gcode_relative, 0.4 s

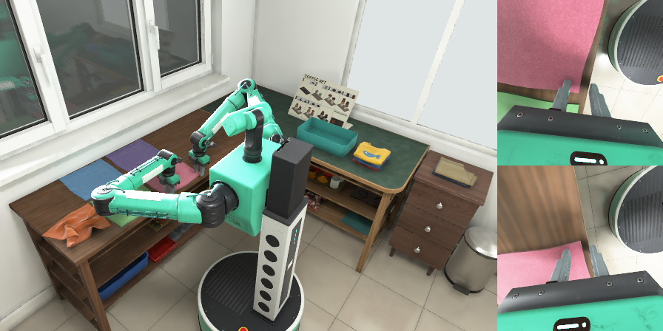R 467 -156 781, 4 0 -100, -99 10 -4, 32. L 482 58 781, 4 0 -100, -100 9 -4, 32. Base. Camera -528 1008 1963, 41 -69 -60, -84 -54 5

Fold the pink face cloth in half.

T1 G91 G1 X0.8 Y1.6 Z0.1
T2 G91 G1 X0.6 Y1.1 Z0.1
